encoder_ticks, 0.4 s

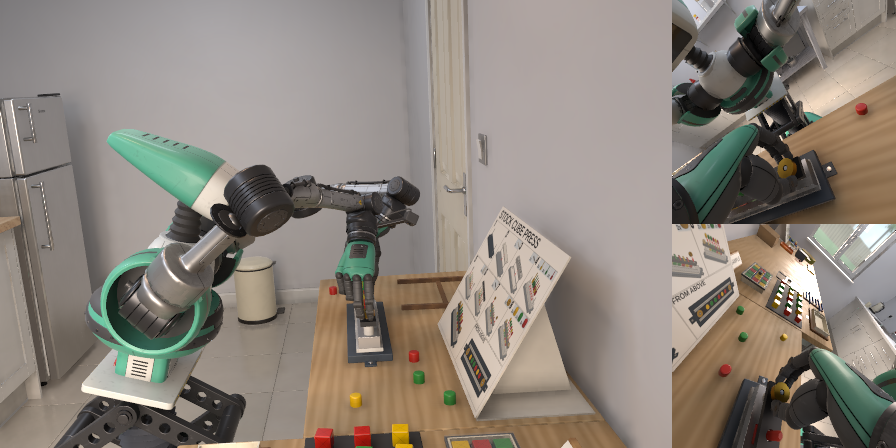R joints 150 14 -122 93 122 -110 162, 484 -108 98, 0 0 -100, -21 -98 0, 21, tips 15 28 124, 24 64 125, 6 66 125, -10 43 56, -22 42 51. L joints 127 34 -101 79 139 -115 -119, 482 149 97, 0 -1 -100, 99 14 0, 21, tips 15 -29 125, 24 -64 126, 6 -65 125, -11 -42 56, -22 -42 51. Torso joints 130. Base. Camera 468 -1353 544, -3 98 -21, 100 1 -7
3759,2213,659,3106,3431,800,3888,21,15,28,124,24,64,125,6,66,125,-10,43,56,-22,42,51,3496,2430,900,2949,3629,742,691,21,15,-29,125,24,-64,126,6,-65,125,-11,-42,56,-22,-42,51,130,0,0,2048

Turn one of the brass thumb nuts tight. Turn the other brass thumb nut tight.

3760,2209,652,3101,3440,801,3888,7,16,37,122,23,60,124,6,62,124,-10,43,56,-21,41,52,3498,2424,896,2947,3627,738,685,6,17,-37,123,23,-58,125,6,-61,124,-10,-43,56,-22,-42,51,131,0,0,2048
